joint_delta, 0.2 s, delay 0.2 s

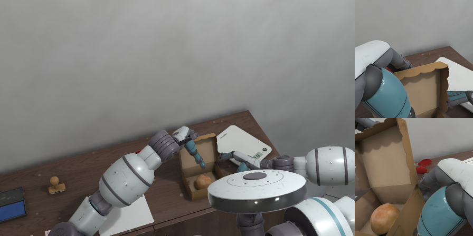R joints -66 104 80 134 -163 15 -60, 605 -116 26, 5 82 -57, 99 4 13, 115, tips 22 -16 151, 29 126 155, 6 114 155. L joints 98 39 -51 126 59 -75 76, 660 -41 143, -10 -56 -82, -98 17 0, 119, tips 21 14 152, 30 -130 154, 6 -130 154. Torso joints 267. Camera -472 427 1462, 69 -24 -68, -34 -94 -2

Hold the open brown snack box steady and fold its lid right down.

R499500501500498500501485t500510503i500498500m500497500 L502511510509534505474500t500500500i500500500m500500500
